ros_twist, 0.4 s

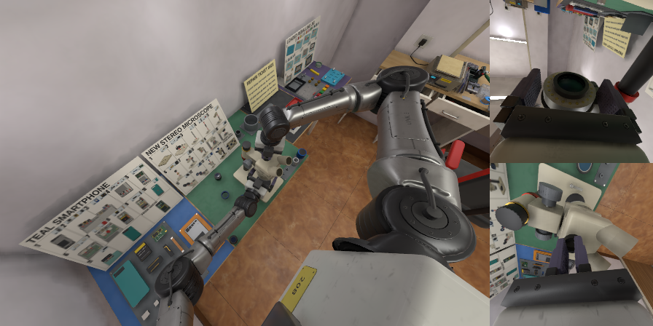R 355 -337 291, 0 0 -100, -85 -52 0, 14. L 336 -327 141, 20 -98 -5, 98 20 0, 94. Base. Camera 203 -47 832, 31 -34 -89, -74 -68 0

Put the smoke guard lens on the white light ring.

right_twist: {linear: {x: 0.000, y: -0.001, z: 0.036}, angular: {x: 0.00, y: 0.00, z: 0.00}}
right_gripper: {position: 0.014}
left_twist: {linear: {x: -0.031, y: 0.097, z: 0.013}, angular: {x: -0.05, y: -0.07, z: 0.03}}
left_gripper: {position: 0.094}
cmd_vel: {linear: {x: 0.000, y: 0.000}, angular: {z: 0.000}}
